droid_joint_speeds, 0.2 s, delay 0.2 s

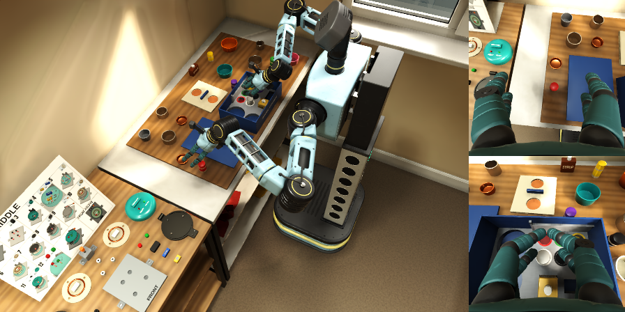R joints 96 22 -101 132 -134 95 19, 420 -15 120, 71 2 -71, 3 -100 0, 0, tips 19 -8 131, 19 8 131, -19 27 132, -19 -24 131. L joints 85 115 -68 136 -94 67 -60, 403 418 211, 61 5 -79, 9 -100 0, 112, tips 19 66 131, 19 -66 131, -19 -66 131, -19 66 131. Torso joints 617. Base. Camera -178 1031 1316, 32 -47 -82, -88 -47 -7

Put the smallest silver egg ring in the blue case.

[0.04, 1.26, -0.10, 0.22, -0.02, -0.87, -1.10, 1.00, 0.000, 0.000, 0.000, 0.000, 0.000, 0.000, 0.000, 0.000, 0.000, 0.000, 0.000, 0.000, 0.00, 0.01, -0.01, -0.01, 0.01, -0.01, -0.02, 0.00, 0.000, 0.000, 0.000, 0.000, 0.000, 0.000, 0.000, 0.000, 0.000, 0.000, 0.000, 0.000, 0.000, 0.000, 0.000, 0.00]
